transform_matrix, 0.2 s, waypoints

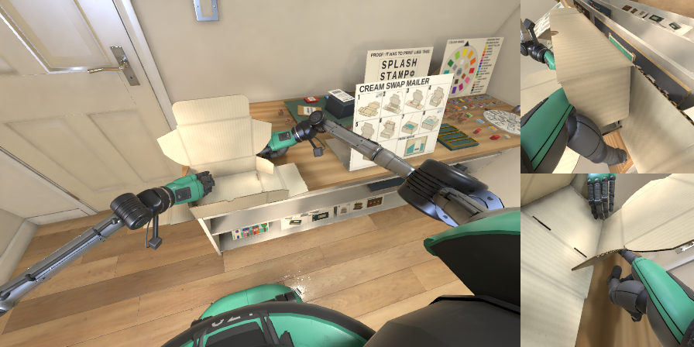R 568 -187 818, 18 19 -97, 10 97 21, 0, tips 27 84 87, 26 143 98, 5 34 70, -8 28 69, -17 27 76. L 500 101 823, 80 4 -60, 1 100 8, 80, tips 15 0 125, 21 -94 125, 4 -95 126, -12 -95 122, -28 -95 107. Base. Head -14 45. Camera 123 -20 1308, 61 -17 -78, -24 -97 3
right matrix: -0.978 0.099 0.182 0.568 0.133 0.973 0.188 -0.187 -0.159 0.208 -0.965 0.818; gripper: 0.000; thumb: 0.027 0.084 0.087; index: 0.026 0.143 0.098; middle: 0.005 0.034 0.070; ring: -0.008 0.028 0.069; little: -0.017 0.027 0.076
left matrix: -0.606 0.009 0.796 0.500 0.068 0.997 0.040 0.101 -0.793 0.078 -0.604 0.823; gripper: 0.080; thumb: 0.015 0.000 0.125; index: 0.021 -0.094 0.125; middle: 0.004 -0.095 0.126; ring: -0.012 -0.095 0.122; little: -0.028 -0.095 0.107
base: 0.000 0.000 0.000
head: -0.247 0.784

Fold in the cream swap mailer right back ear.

right matrix: -0.981 0.075 0.181 0.557 0.112 0.972 0.206 -0.186 -0.160 0.222 -0.962 0.822; thumb: 0.028 0.084 0.087; index: 0.027 0.146 0.093; middle: 0.005 0.036 0.067; ring: -0.009 0.030 0.066; little: -0.015 0.027 0.074
left matrix: -0.614 0.007 0.789 0.499 0.090 0.994 0.061 0.103 -0.784 0.109 -0.611 0.812; gripper: 0.082; index: 0.029 -0.098 0.124; middle: 0.004 -0.094 0.126
head: -0.248 0.784
